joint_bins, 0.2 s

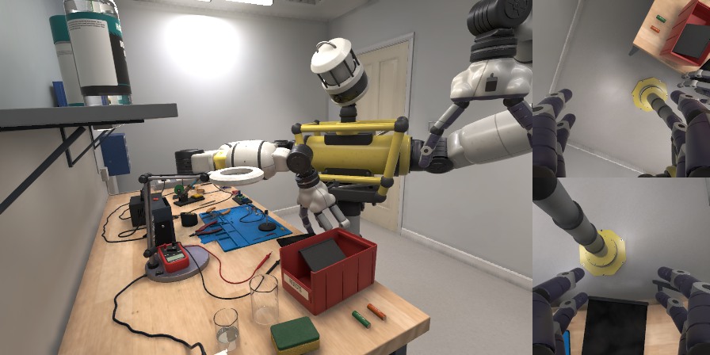R joints 93 28 -86 127 -72 78 -131, 363 -16 21, -26 23 -94, 66 75 0, 153, tips 30 -90 234, 29 89 234, -29 90 234, -29 -89 235. L joints 137 57 -97 112 -53 110 -40, 480 400 351, 0 0 -100, -17 -99 0, 202, tips 29 117 235, 29 -117 235, -29 -117 235, -29 117 235. Torso joints 568. Camera 1323 229 498, -86 -45 -23, -45 89 -6

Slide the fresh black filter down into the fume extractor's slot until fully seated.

130 128 127 128 129 127 128 195 128 128 128 128 128 128 128 128 128 128 128 128 128 128 128 128 128 128 128 255 128 128 128 128 128 128 128 128 128 128 128 128 129
